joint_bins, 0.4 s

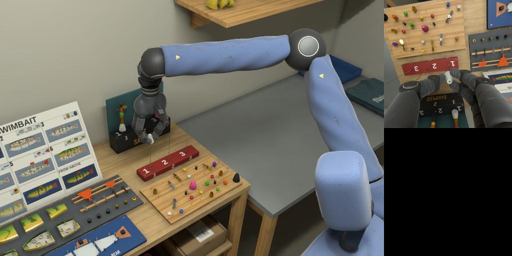R joints 138 2 -123 81 -70 51 82, 787 97 1060, 1 0 -100, 14 99 0, 7, tips 0 -16 176, 15 13 178, -15 14 178. Torso joints 441. Base. Camera -211 671 1937, 65 -49 -59, -57 -82 5

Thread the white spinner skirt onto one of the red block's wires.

126 129 129 130 129 125 130 0 128 128 128 128 128 128 128 128 128 128 128 128 128
